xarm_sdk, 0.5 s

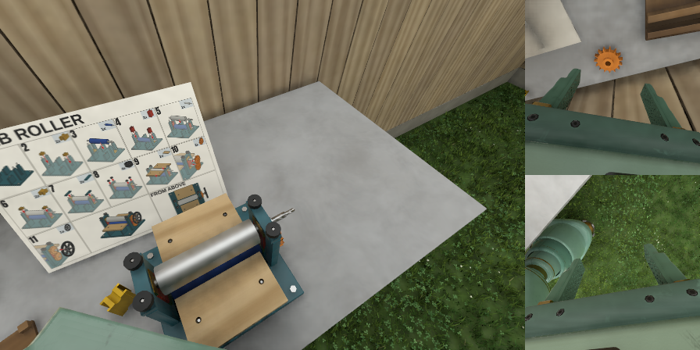R 319 -417 303, 1 0 -100, 27 -96 0, 85. L 330 688 124, 26 4 -96, -15 99 0, 86. Base. Head 12 52. Camera 146 16 551, 60 13 -79, 21 -98 0
right.set_servo_cartesian([318.8, -417.5, 303.0, 179.7, -0.6, 15.5])
right.set_gripper_position(660)
left.set_servo_cartesian([329.7, 688.4, 123.6, -179.8, 15.4, -171.6])
left.set_gripper_position(666)
base.move(0.0, 0.0, 0.0)
head.move(11.9, 52.1)

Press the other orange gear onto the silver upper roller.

right.set_servo_cartesian([318.0, -417.6, 303.5, 179.7, -0.6, 15.5])
left.set_servo_cartesian([348.9, 684.6, 98.3, -180.0, 15.6, -171.6])
base.move(-0.1, 0.1, 0.0)
